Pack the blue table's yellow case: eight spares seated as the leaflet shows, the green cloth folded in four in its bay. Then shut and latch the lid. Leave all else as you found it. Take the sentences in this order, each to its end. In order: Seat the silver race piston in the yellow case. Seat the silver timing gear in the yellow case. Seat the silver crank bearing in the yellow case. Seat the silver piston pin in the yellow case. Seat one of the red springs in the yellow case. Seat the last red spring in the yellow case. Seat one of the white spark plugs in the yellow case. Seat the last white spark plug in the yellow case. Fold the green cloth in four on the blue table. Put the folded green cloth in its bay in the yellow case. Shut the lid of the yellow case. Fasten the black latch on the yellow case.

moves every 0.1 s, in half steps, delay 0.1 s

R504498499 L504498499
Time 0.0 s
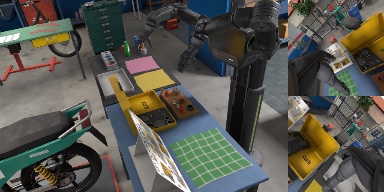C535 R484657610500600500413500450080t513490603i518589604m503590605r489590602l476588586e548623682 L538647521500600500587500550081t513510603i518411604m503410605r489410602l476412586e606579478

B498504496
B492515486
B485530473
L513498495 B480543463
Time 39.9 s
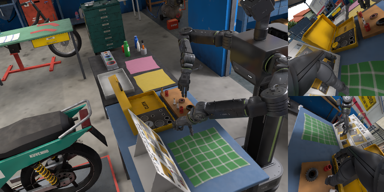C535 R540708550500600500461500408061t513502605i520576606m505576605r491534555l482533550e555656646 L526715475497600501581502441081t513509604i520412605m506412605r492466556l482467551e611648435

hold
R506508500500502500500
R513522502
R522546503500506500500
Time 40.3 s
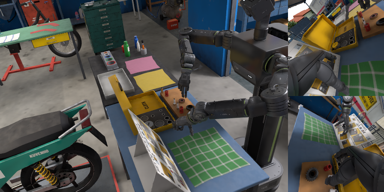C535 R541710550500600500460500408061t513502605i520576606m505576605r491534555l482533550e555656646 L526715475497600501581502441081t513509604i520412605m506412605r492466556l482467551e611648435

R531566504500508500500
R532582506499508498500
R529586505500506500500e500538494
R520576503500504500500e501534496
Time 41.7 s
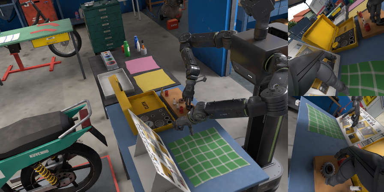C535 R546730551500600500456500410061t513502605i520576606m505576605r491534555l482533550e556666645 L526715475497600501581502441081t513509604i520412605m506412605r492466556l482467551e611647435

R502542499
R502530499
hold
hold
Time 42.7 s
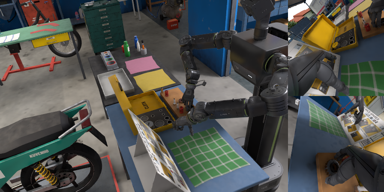C535 R546737551500600500456500410056t513504605i520573606m505573605r491534555l482533550e556670644 L526715475497600501581502441081t513509604i520412605m506412605r492466556l482467551e611647435

Rt500504500i500496500m500495500
Rt500504500i500496500m500495500
Rt500504500i500496500m500495500
Rt500499500i500495500m500499500
Ri500495500
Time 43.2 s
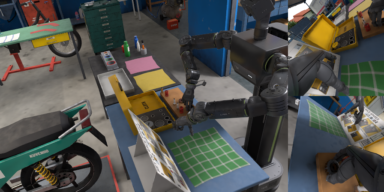C535 R546737551500600500456500410046t513508605i520567606m505567606r491534555l482533550e556670644 L526715475497600501581502441081t513509604i520412605m506412605r492466556l482467551e611647435

Rt499500500i500499500m500499500
Rt500512499i500496499m500494498r500500499
Rt501523496i499492498m500489497r500500498l500500498
Rt503530494i499488498m500487496
Ri499488498r500500497
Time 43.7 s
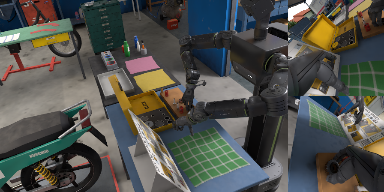C535 R546737551500600500456500410043t512509604i520565605m505566605r491533554l482533549e556670644 L526715475497600501581502441081t513509604i520412605m506412605r492466556l482467551e611647435

Rt502528494i499485498m499485496l501500498
Rr500500498
Rr500500498l501501498
hold
Rt502529493i498486497r500500498l500500498
hold
R503496501r500500498l500500498
R503484501
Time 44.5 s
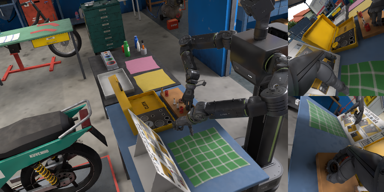C535 R546737551500600500456500410043t513510604i520565606m504565605r492533550l482533545e556670644 L526715475497600501581502441081t513509604i520412605m506412605r492466556l482467551e611647435

R502466499
R497436499
R489414493r500501499l500501500
R465412479e479450484
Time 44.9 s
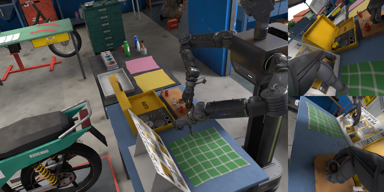C535 R546731551500600500456500410043t513510604i520565606m504565605r492533549l482533543e556668644 L526715475497600501581502441081t513509604i520412605m506412605r492466556l482467551e611647435

R435428461
R409460445
R395490437
R389510433
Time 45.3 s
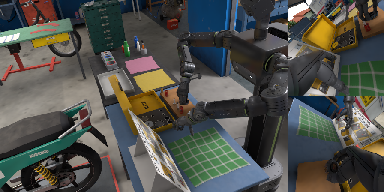C535 R535721545500600500456500410043t513510604i520565606m504565605r492534548l482534543e552661640 L526715475497600501581502441081t513509604i520412605m506412605r492466556l482467551e611647435

R387518434
R387522434e463506407
R387524434
R387524434
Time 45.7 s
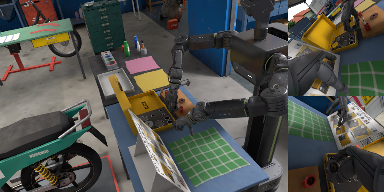C535 R517724534501600500456501410043t513510604i520565606m504565605r492534548l482534543e545662627 L526715475497600501581502441081t513509604i520412605m506412605r492466556l482467551e611647435

R393524436
R409530445
R428536458
R455542474
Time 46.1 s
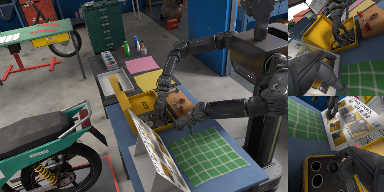C535 R500728523501600500456500410043t513510604i520565606m504565605r492534548l482534543e542665611 L526715475497600501581502441081t513509604i520412605m506412605r492466556l482467551e611647435

R476542487
R492532496
hold
R501506502
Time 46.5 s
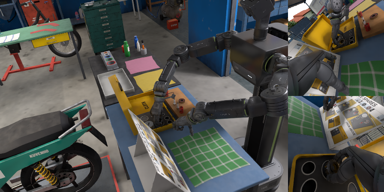C535 R495734521501600500456500410043t513510604i520565606m504565605r492534548l482534543e542669604 L526715475497600501581502441081t513509604i520412605m506412605r492466556l482467551e611647435

hold
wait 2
R503500501
R504500501
R504500501
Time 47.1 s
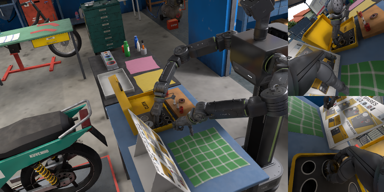C535 R495735521500600500456500410043t513510604i520565606m504565605r492534548l482534543e542670603 L526715475497600501581502441081t513509604i520412605m506412605r492466556l482467551e611647435

R504500501
R503504501
R503510501
hold
